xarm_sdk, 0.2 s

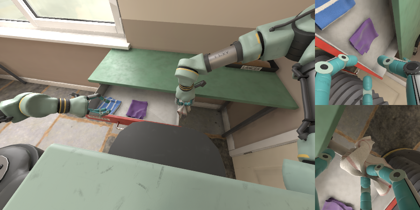R 445 -73 767, 12 -15 -98, -99 -2 -12, 43, tips 0 -70 147, 8 2 145, -10 1 145. L 332 324 789, 49 -56 -67, 81 1 59, 41, tips 0 28 147, 25 -14 146, -24 -14 146. Base. Head 10 56. Camera 94 15 1243, 55 10 -83, 17 -98 0
right.set_servo_cartesian([445.0, -72.8, 766.5, -173.2, -8.6, -89.8])
right.set_gripper_position(257)
right.move_thumb(0.0, -70.1, 146.9)
right.move_index(8.0, 1.9, 144.7)
right.move_middle(-9.9, 1.4, 145.3)
left.set_servo_cartesian([331.7, 323.5, 788.8, 138.8, 27.2, 68.6])
left.set_gripper_position(245)
left.move_thumb(0.0, 28.5, 146.7)
left.move_index(24.7, -14.4, 146.5)
left.move_middle(-24.4, -14.3, 146.1)
base.move(0.0, 0.0, 0.0)
head.move(10.0, 56.0)

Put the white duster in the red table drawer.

right.set_servo_cartesian([444.4, -46.6, 756.5, -173.2, -12.2, -89.9])
right.set_gripper_position(170)
right.move_thumb(0.0, -70.3, 146.9)
right.move_index(0.3, 0.4, 141.1)
right.move_middle(-0.5, 0.9, 141.4)
left.set_servo_cartesian([331.6, 323.1, 788.9, 138.8, 27.2, 68.6])
left.set_gripper_position(247)
left.move_thumb(0.0, 29.2, 146.2)
left.move_index(24.4, -14.2, 146.2)
left.move_middle(-24.7, -14.5, 146.2)
base.move(-0.2, 0.0, 0.0)
